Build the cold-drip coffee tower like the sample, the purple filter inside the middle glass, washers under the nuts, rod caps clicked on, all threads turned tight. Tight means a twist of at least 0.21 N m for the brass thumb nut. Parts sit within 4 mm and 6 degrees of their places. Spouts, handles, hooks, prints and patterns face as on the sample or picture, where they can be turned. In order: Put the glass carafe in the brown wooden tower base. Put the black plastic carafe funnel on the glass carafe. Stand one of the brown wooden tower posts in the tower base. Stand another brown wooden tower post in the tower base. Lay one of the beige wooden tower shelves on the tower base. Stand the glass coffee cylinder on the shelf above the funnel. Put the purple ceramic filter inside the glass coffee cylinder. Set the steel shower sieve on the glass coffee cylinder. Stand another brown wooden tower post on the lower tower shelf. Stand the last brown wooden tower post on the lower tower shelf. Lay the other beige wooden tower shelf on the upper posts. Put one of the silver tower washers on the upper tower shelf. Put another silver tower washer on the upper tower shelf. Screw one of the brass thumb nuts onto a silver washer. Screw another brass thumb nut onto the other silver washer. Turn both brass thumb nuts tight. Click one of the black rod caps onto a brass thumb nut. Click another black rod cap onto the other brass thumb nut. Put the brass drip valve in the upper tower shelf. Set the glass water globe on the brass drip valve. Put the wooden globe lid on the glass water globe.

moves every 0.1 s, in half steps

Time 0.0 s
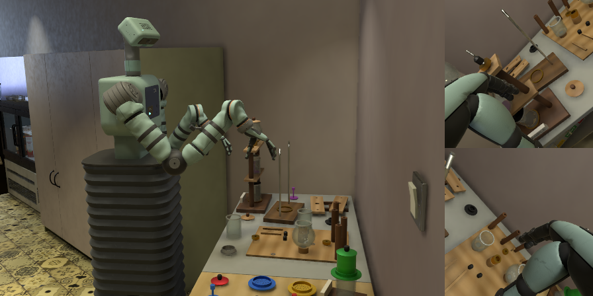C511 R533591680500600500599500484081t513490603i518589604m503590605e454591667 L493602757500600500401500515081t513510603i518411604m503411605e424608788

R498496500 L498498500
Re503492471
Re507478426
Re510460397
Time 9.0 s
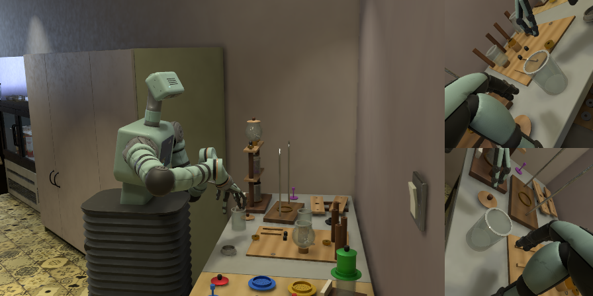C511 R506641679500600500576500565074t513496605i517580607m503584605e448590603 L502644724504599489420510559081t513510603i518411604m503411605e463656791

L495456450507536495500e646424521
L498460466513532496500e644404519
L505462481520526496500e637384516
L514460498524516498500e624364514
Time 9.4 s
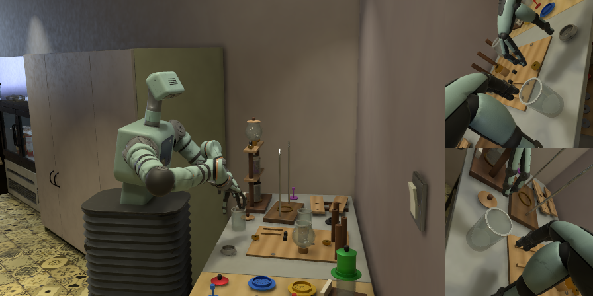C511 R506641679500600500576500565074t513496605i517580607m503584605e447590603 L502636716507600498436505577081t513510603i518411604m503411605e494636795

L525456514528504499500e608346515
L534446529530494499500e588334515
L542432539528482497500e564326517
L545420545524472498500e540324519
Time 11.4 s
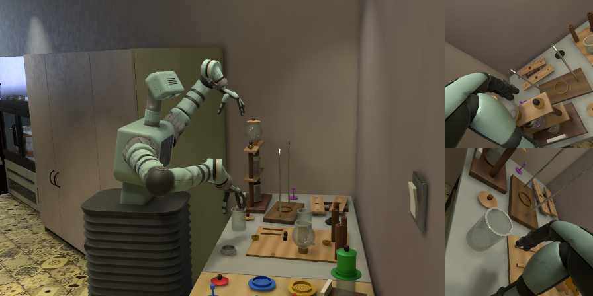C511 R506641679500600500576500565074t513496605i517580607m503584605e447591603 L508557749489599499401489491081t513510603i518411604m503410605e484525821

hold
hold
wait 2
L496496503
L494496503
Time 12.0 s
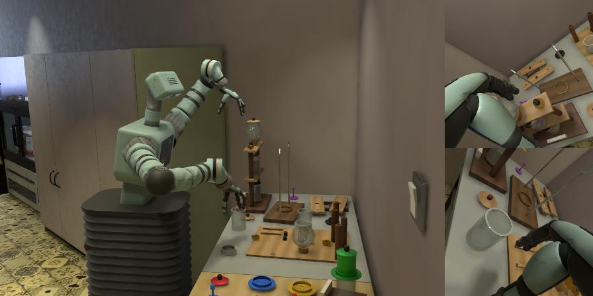C511 R506641679500600500576500565074t513496605i517580607m503584605e447591603 L508557749489599500401489492081t513510603i518411604m503410605e484525821

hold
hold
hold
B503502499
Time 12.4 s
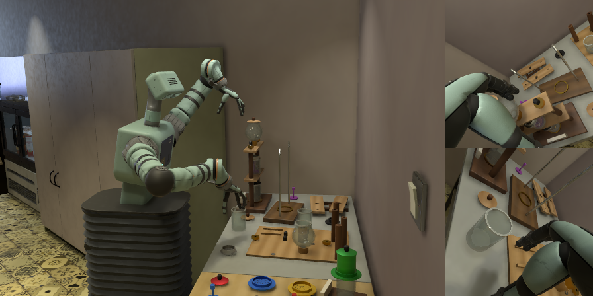C511 R506641679500600500576500565074t513496605i517580607m503584605e447591603 L508557749489599500401489492081t513510603i518411604m503410605e484524821

B511510498
B521520496
B531528494
L513502514 B538534493
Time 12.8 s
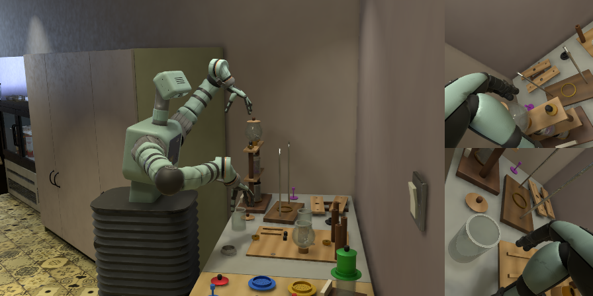C511 R517640685501600500577499564074t513496605i517580607m503584605e456591609 L519556755490599500401490493081t513510603i518411604m503410605e495525827

B542538492
B542538492
B538535493
B531528494
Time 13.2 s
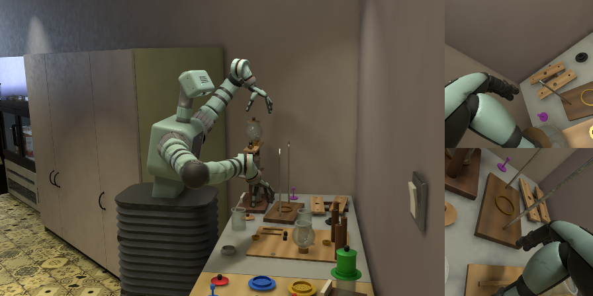C511 R537641696500600500578500562074t513496605i517580607m503584605e473591621 L541557766489599500401489495081t513510603i518411604m503410605e517524838

B522520495
R493496495500500500500 B511510498
R493496495
hold
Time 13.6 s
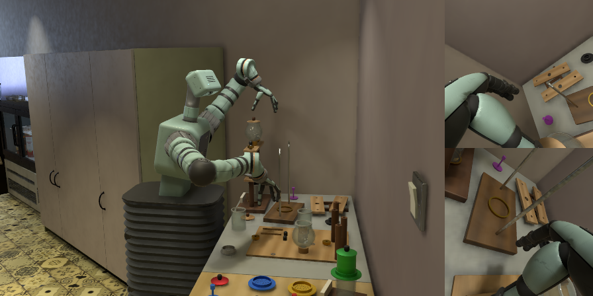C511 R541640698500600500579500562074t513496605i517580607m503584605e478590625 L545557769489599500401489496081t513510603i518411604m503410605e524524841

hold
R502500502
hold
hold
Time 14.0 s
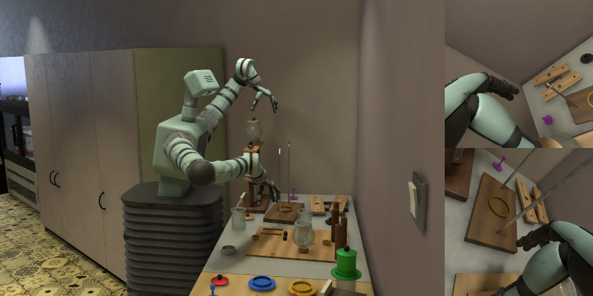C511 R541641698500600500579500562074t513496605i517580607m503584605e479591625 L545557768489599500401489496081t513510603i518411604m503410605e524525841

hold
hold
hold
R498488500500492500500
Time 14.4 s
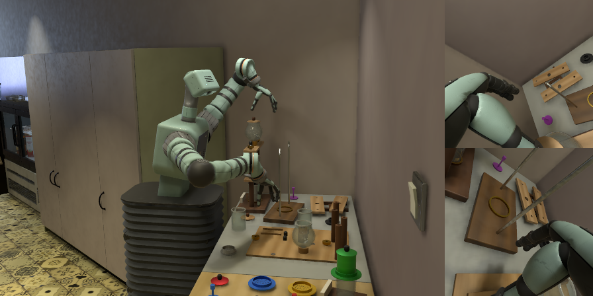C511 R541640698500600500578500562074t513496605i517580607m503584605e479591625 L545556768489599500401489496081t513510603i518411604m503410605e524524841

R496476503500484500500
R491464504500476500500
R482458503500468500500
R472456505500464500500
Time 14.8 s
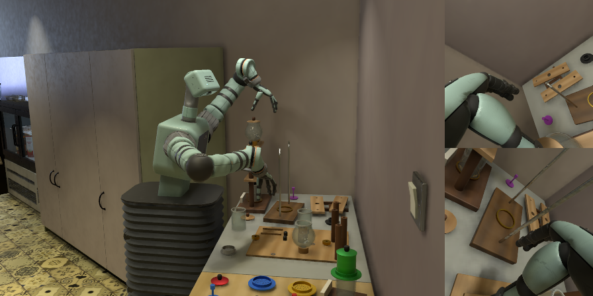C511 R538633698500600500564500577074t513496605i517580607m503584605e478585624 L545557768489599500401489496081t513510603i518411604m503410605e524524841

R466460504500462500500
R460468505500462500500
R458474505500464500500
R454482504500464502500
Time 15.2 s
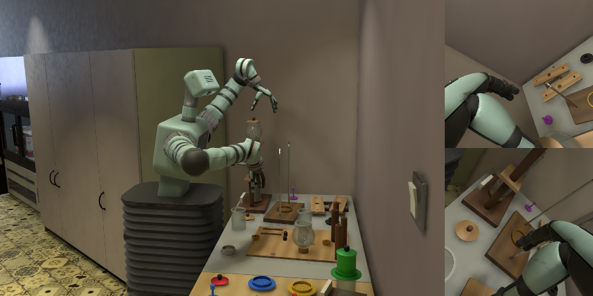C511 R530627699501600500540500592074t513496605i517580607m503584605e474580623 L545557768489599500401489496081t513510603i518411604m503410605e524524841

R452488505500462502500
R452494507500462500500
R454502506500462500500
R456512506500462502500
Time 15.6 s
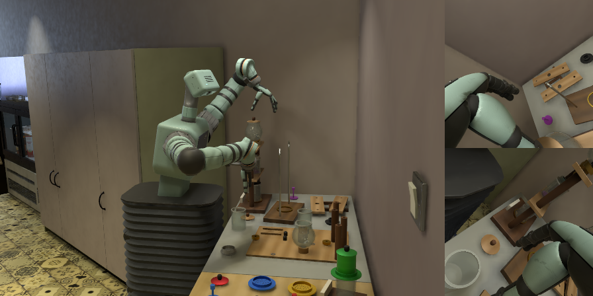C511 R520627700501600500512500599074t513496605i517580607m503584605e471579622 L545557768489599500401489496081t513510603i518411604m503410605e524524841

R460520505500462502500
R468528504500464500500
R474532503498464500500
R482534503498464500500
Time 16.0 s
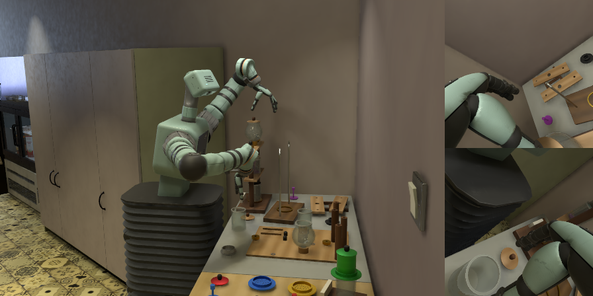C511 R513634700500600500484500599074t513496605i517580607m503584605e472584622 L545557768489599500401489496081t513510603i518411604m503410605e524524841

R489534504500466500500
R494532503500476500500
R496526501498488500500
R498514500498496500500
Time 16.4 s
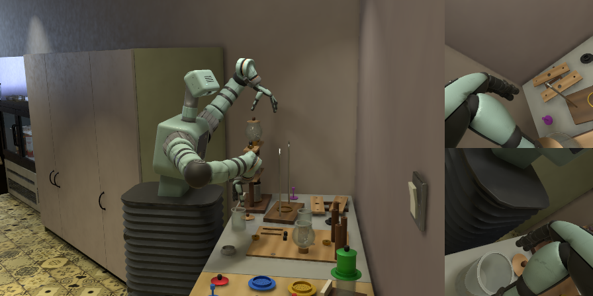C511 R512641700500600500469500595074t513496605i517580607m503584605e476591624 L545557768489599500401489496081t513510603i518411604m503410605e524524841

hold
hold
hold
R496508501
R494522499
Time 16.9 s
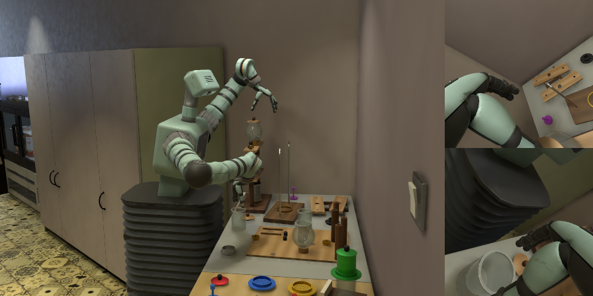C511 R512642700500600500469500595074t513496605i517580607m503584605e476592624 L545557768489599500401489496081t513510603i518411604m503410605e524524841

R496528499
R498528500
R498522500
R498514500
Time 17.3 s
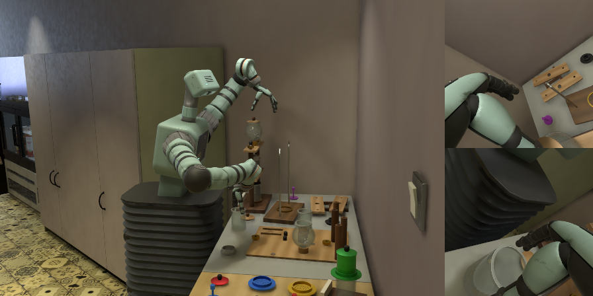C511 R512648700500600500469500595074t513496605i517580607m503584605e475595624 L545557768489599500401489496081t513510603i518411604m503410605e524524841

R498506502
hold
hold
hold
Rt500505500i500503499m500495500
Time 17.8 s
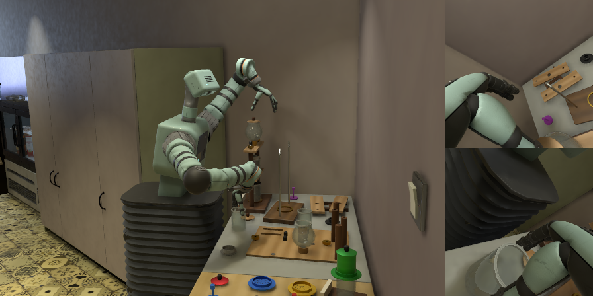C511 R512649700500600500469500595074t513496605i517580607m503583605e475596624 L545557768489599500401489496081t513510603i518411604m503410605e524524841

hold
Rm500495500
Rt500504500m500495500
Rt500504500m500495500
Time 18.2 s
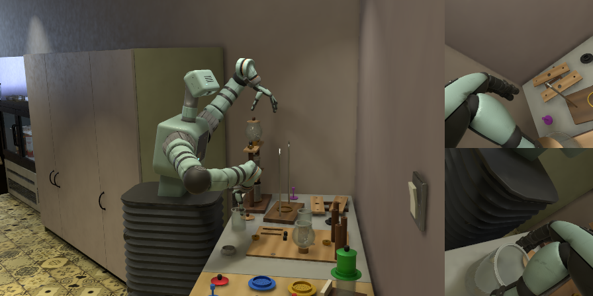C511 R512649700500600500469500595064t513502605i517579607m504577605e475596624 L545557768489599500401489496081t513510603i518411604m503410605e524524841

Rt500504500m500495500
Rt500504500i500508498m500495500
Rt500499500m500495500
Rm500495500
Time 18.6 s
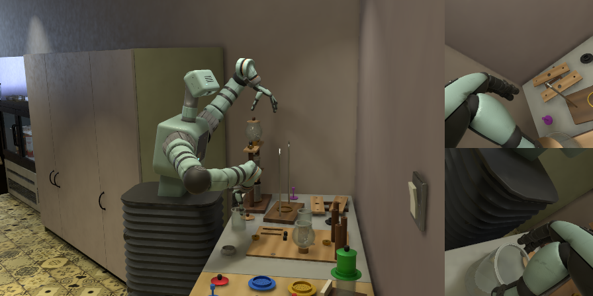C511 R512649700500600500469500595063t513503605i517586605m504571605e475596624 L545557768489599500401489496081t513510603i518411604m503410605e524524841

Rm500495500
Rt500505500i500498501m500499500
Rt500514500i500492502m500498499
Rt501522499i500487503m500495499
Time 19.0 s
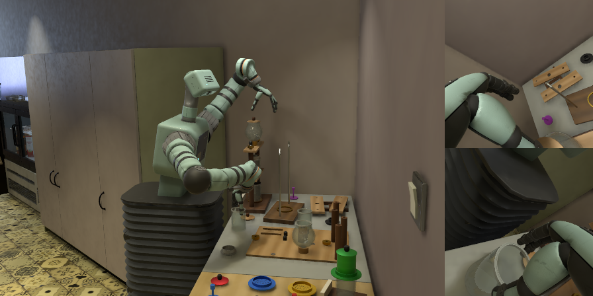C511 R512649700500600500469500595058t513506605i517582606m503571605e475596624 L545557768489599500401489496081t513510603i518411604m503410605e524524841

Ri500489502m500492498
Rt500517498i500491501m500488498
Rm501485498
Rt499517497
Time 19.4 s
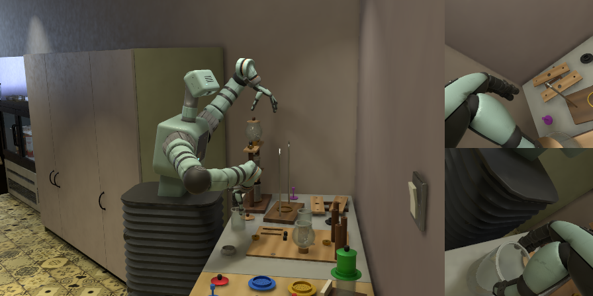C511 R512649700500600500469500595052t514509605i517575608m503572605e475596624 L545557768489599500401489496081t513510603i518411604m503410605e524524841

hold
hold
Rt500509499i500498500m500493499
Rt500500501i499500500m500499500
Rt500499500i500501500m500501500
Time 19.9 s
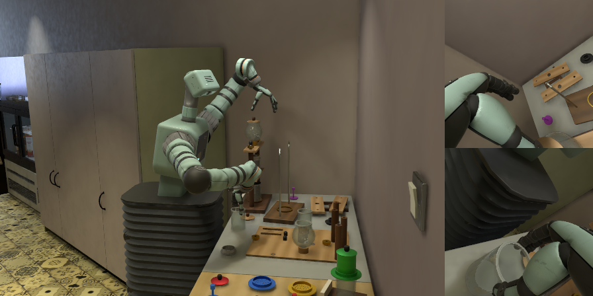C511 R512649700500600500469500595054t514507605i517574608m503572606e475596624 L545557768489599500401489496081t513510603i518411604m503410605e524524841

Rt500499500i500502500m500502500
Rt500499500i500503500m500503500
Rt500498500i500503500m500503500
Rt500489500i500506499m500510500
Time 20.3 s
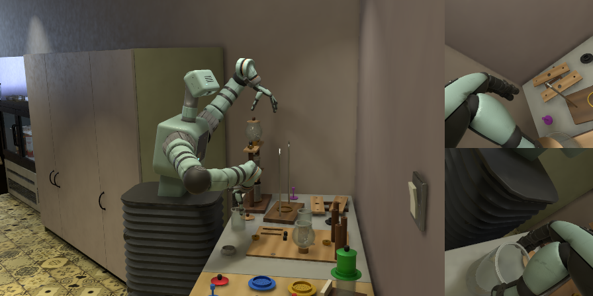C511 R512649700500600500469500595059t514505605i517578607m503575606e475596624 L545557768489599500401489496081t513510603i518411604m503410605e524524841

Rt499490500i500508498
Ri500508498
Ri500506498
R498492500
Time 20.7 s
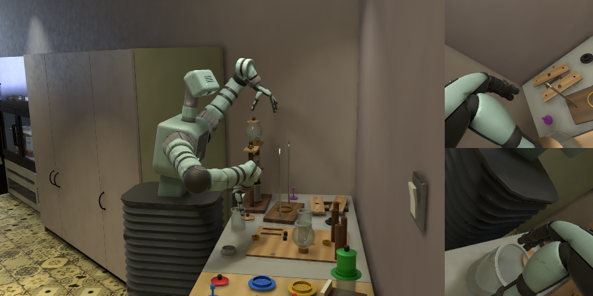C511 R512649700500600500469500595078t513495605i517586605m503584606e475596624 L545557768489599500401489496081t513510603i518411604m503410605e524524841

R498482500i500501500
R498474502i500499500
R498468502i500498500
R498468500
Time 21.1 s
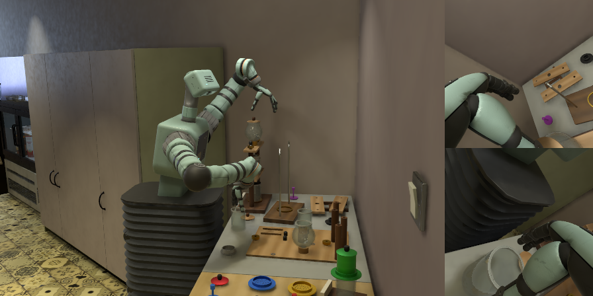C511 R512644700500600500469500595077t513495605i517584606m503584606e475593624 L545557768489599500401489496081t513510603i518411604m503410605e524524841

R498472500
R498480502
hold
hold
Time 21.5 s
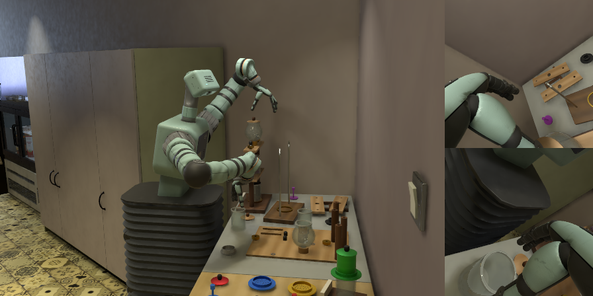C511 R512641700500600500469500595076t513495605i517583606m503584606e475591624 L545557768489599500401489496081t513510603i518411604m503410605e524524841

hold
R496508503
R497522505
R497528505
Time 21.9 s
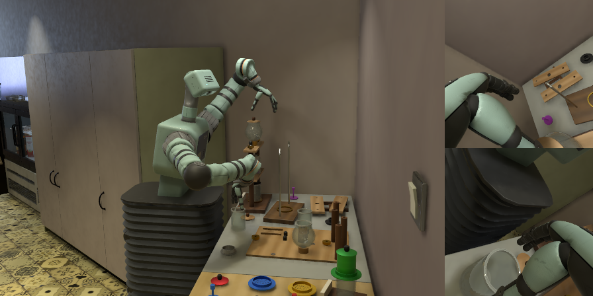C511 R512644701500600500469500595076t513495605i517583606m503584606e476593624 L545557768489599500401489496081t513510603i518411604m503410605e524524841

R496528503
R498522502
R498516500
hold
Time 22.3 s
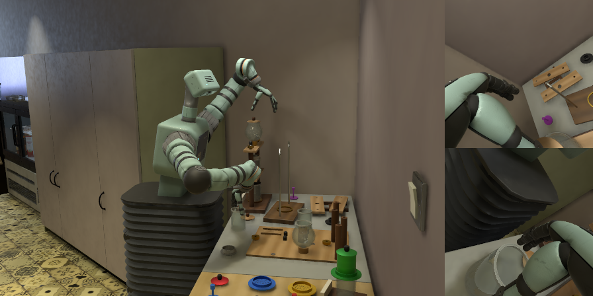C511 R511649701500600500469500595076t513495605i517583606m503584606e475596624 L545557768489599500401489496081t513510603i518411604m503410605e524524841

hold
hold
Rt500504500i500496500m500496500
hold
Rt500504500i500496500m500496500
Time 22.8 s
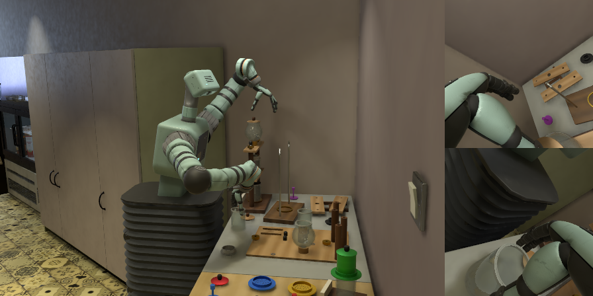C511 R511649701500600500469500595068t513499605i517579606m503580606e475596624 L545557768489599500401489496081t513510603i518411604m503410605e524524841

R498498502t500503500i500496500m500496500
Rt500503500i500496500m500496500
Rt500503500i500496500m500495500
Rt500503500i500496500m500495500
Rt500503500i501496500m500495500
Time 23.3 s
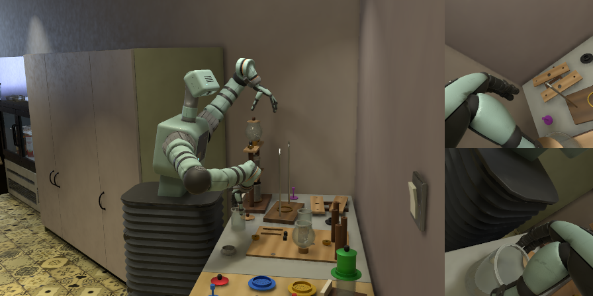C511 R511649701500600500469500595058t513503605i517573606m503574606e475596624 L545557768489599500401489496081t513510603i518411604m503410605e524524841

Rt500503500i501496500m500495500
Rt500498500i500496500m500495500
Ri499500500m500495500
Rt500502500i500499500m500499500
Rt500512500i500494500m500497499
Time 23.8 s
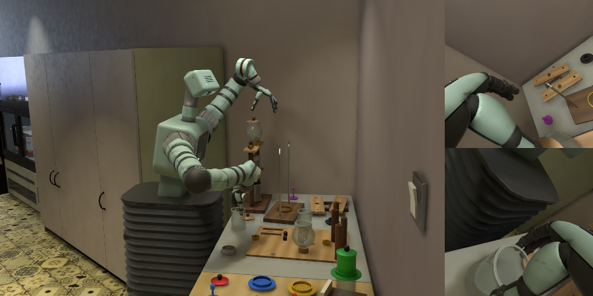C511 R511649701500600500469500595056t513502605i517571606m503569606e475596624 L545557768489599500401489496081t513510603i518411604m503410605e524524841

Rt501520499i500489499m500495499
Rt501521498i500487498m500493498
Rt501521498i499487498m500491498
Ri499486498
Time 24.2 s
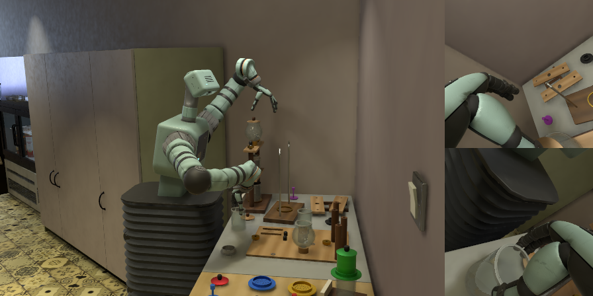C511 R511649701500600500469500595051t513505605i518569605m503569605e475596624 L545557768489599500401489496081t513510603i518411604m503410605e524524841

hold
hold
R500482500
R500468502
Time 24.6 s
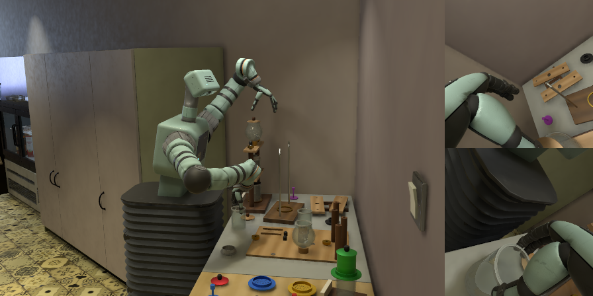C511 R512647701500600500469500595051t513505605i518569605m503569605e475596624 L545557768489599500401489496081t513510603i518411604m503410605e524524841

R506454501
R516444499500502500500
R532442496
R548446495
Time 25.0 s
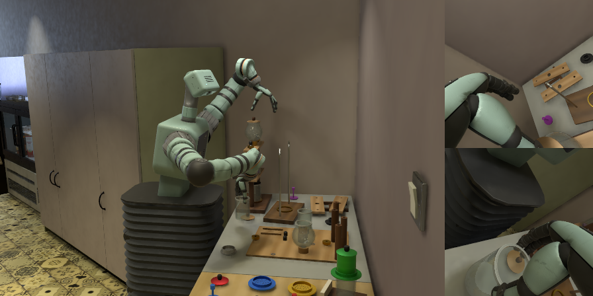C511 R517636700500600500470500595051t513505605i518569605m503569605e478590624 L545557768489599500401489496081t513510603i518411604m503410605e524524841

R568452494
R584454495
R595460495
R601468496
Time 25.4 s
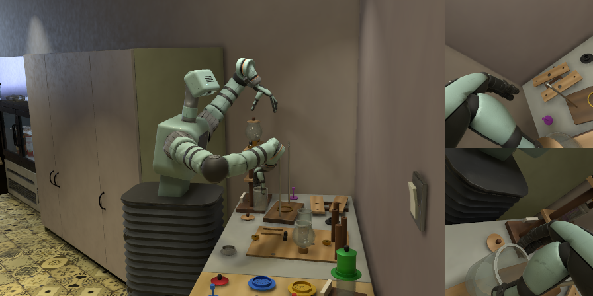C511 R536627699499600500470500595051t513505605i518569605m503569605e490588629 L545557768489599500401489496081t513510603i518411604m503410605e524524841

R602474500500496498500
R604478502500494498500t499521498
R605486506498494498500
R606490512498492498500
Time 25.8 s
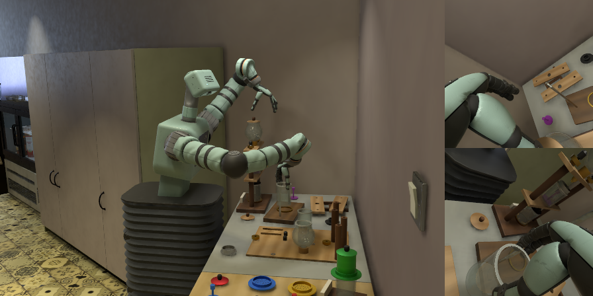C511 R560624699499600500465500594051t512505605i518569605m503569605e507588640 L545557768489599500401489496081t513510603i518411604m503410605e524524841

R603494520500492498500
R596498527499490496500
R580504536497490496500
R562508542497492496500
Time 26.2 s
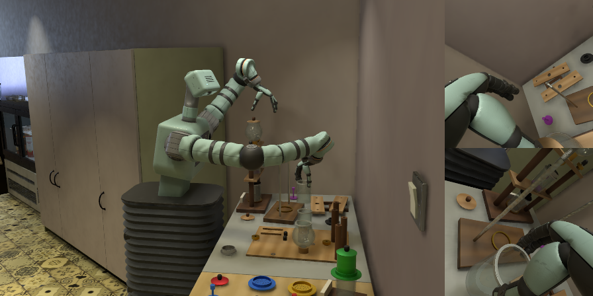C511 R580624706499600500458500591051t512505605i518569605m503569605e523586660 L545557768489599500401489496081t513510603i518411604m503410605e524524841

R539508550499492496500e540512586
R518512556500490498500e528522574
R495518562500490498500e517522550
R478518569500488498500t502521498e505522530
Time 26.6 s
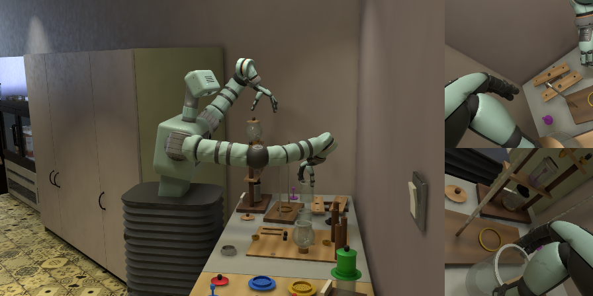C511 R583628719500600500451500587051t512505605i518569605m503569605e528589675 L545557768489599500401489496081t513510603i518411604m503410605e524524841

R457516575500484498500
R439518578500482500500
R433516569500482500500
R433514559500482500500
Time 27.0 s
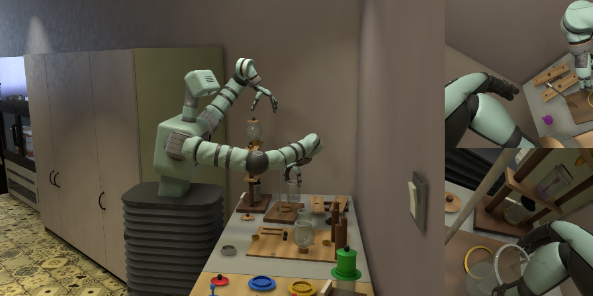C511 R570632735501600499440501580051t512505605i518569605m503569605e528595676 L545557768489599500401489496081t513510603i518411604m503410605e524524841

R447512542500486500500
R460512527502490500500
R476518514502494502500
R491522504
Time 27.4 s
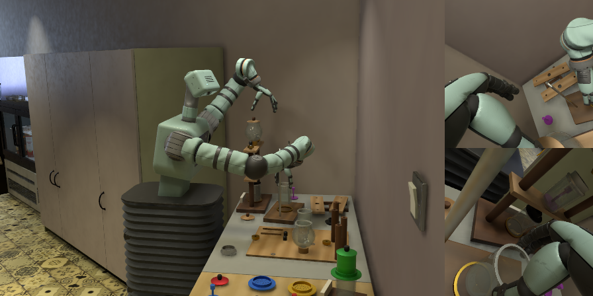C511 R563637740500600500435500576051t512505605i518569605m503569605e527600676 L545557768489599500401489496081t513510603i518411604m503410605e524524841

R496514501
hold
R498496498
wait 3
R498496498
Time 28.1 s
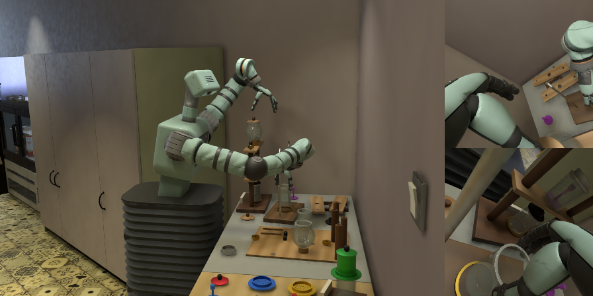C511 R563638740500600500435500576051t512505605i518569605m503569605e527601677 L545557768489599500401489496081t513510603i518411604m503410605e524524841

R497496496
hold
hold
hold
R498504498
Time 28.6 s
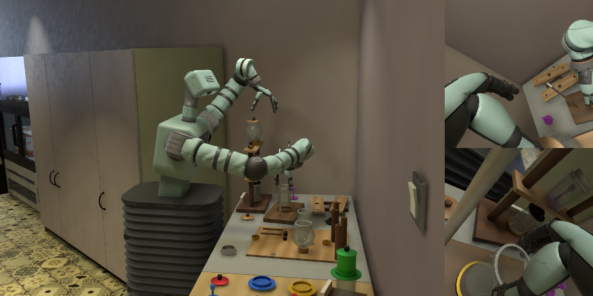C511 R563638740500600500435500576051t512505605i518569605m503569605e526601676 L545557768489599500401489496081t513510603i518411604m503410605e524524841

R498512498
R498516498
R498516498
R496514501
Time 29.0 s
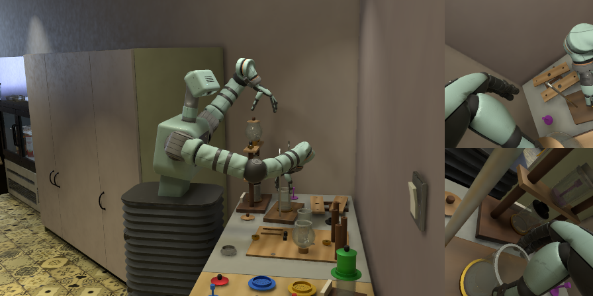C511 R563642739500600500435500576051t512505605i518569605m503569605e526603677 L545557768489599500401489496081t513510603i518411604m503410605e524524841

R496512501
R498506498
hold
hold
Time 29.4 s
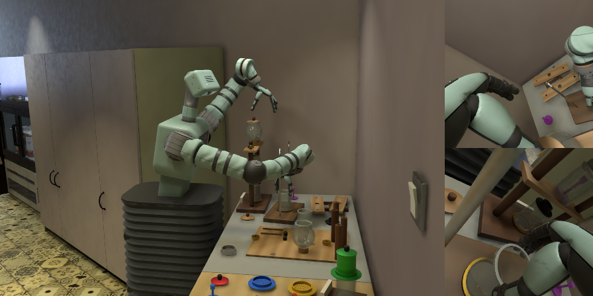C511 R563644739500600500435500576051t513505605i518569605m503569605e526604677 L545557768489599500401489496081t513510603i518411604m503410605e524524841

R498498500t501511500i500493500m501496500
R498496500t500499500i500499500m500499500
Ri500501500m500501500
R498492498t500499500i500501500m500502500
R498478498t500499500i500502500m500502500
R498462498t500498500i500503500m500503500
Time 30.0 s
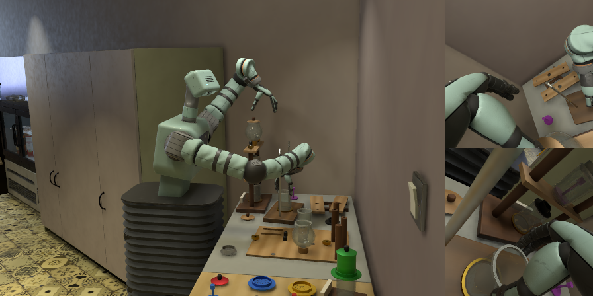C511 R563642739500600500435500576056t513502605i518571605m503571605e526603677 L545557768489599500401489496081t513510603i518411604m503410605e524524841

R503454493500508498500t500492500i500511500m500511500
R509452484500520500500t500494500i500510500
R523460469500528500500t500498500
R535466459500534500500
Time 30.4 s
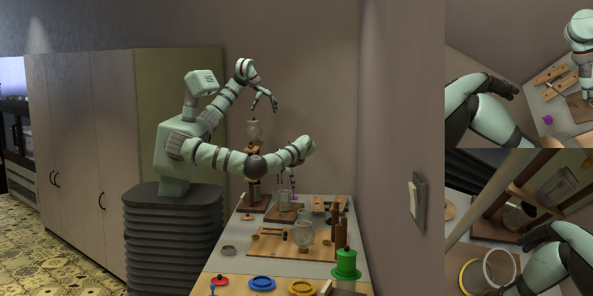C511 R566633736500600500445500584073t513496605i518581606m503581606e526598673 L545557769489599500401489496081t513510603i518411604m503410605e524524841

R542476454500538500500
R544484453500538500500
R545490455500538500500
R546494459500538500500
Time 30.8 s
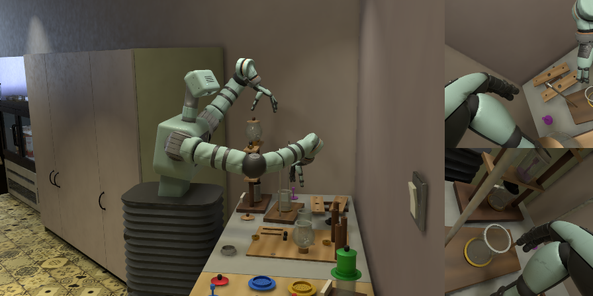C511 R577629726500600500471500596072t513497605i518582605m503582605e525596668 L545557768489599500401489496081t513510603i518411604m503410605e524524841

R544498462500538498500
R543502466500538498500
R543506468500538498500
R545508468500538498500
